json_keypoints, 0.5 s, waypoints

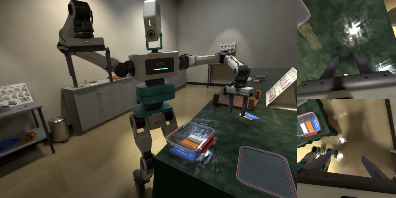R 347 -413 378, 0 0 -100, 0 -100 0, 128. L 420 379 81, 1 0 -100, -99 -17 -1, 63. Base. Camera 970 -407 464, -89 33 -30, 37 93 -8
{"right": {"points": [347.1, -412.6, 497.8, 347.2, -338.5, 377.9, 347.0, -486.5, 377.7]}, "left": {"points": [418.8, 379.1, 200.8, 378.4, 371.7, 80.6, 460.7, 385.6, 81.0]}, "base": [0.0, 0.0, 0.000]}

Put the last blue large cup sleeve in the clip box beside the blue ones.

{"right": {"points": [347.1, -412.5, 497.7, 347.2, -338.5, 377.7, 347.0, -486.5, 377.7]}, "left": {"points": [393.4, 556.3, 185.4, 363.8, 527.2, 65.3, 423.7, 585.2, 65.4]}, "base": [-0.1, -0.1, 0.000]}
